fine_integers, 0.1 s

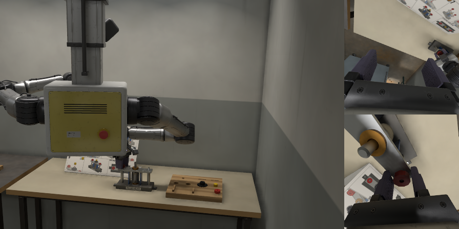R 376 -125 120, 0 0 -100, -80 60 0, 38. L 489 150 384, 0 0 -100, 0 -100 0, 94. Base. Camera -1367 -161 760, 97 -12 -20, -12 -99 3
37591,-12450,11958,14087,-28071,32,3772,48927,14956,38395,-31414,-5,-4,9400,0,0,0

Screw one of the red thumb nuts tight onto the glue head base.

37602,-12485,12037,20514,-23778,44,3772,48923,14958,38392,-31411,-4,-4,9400,5,20,-1
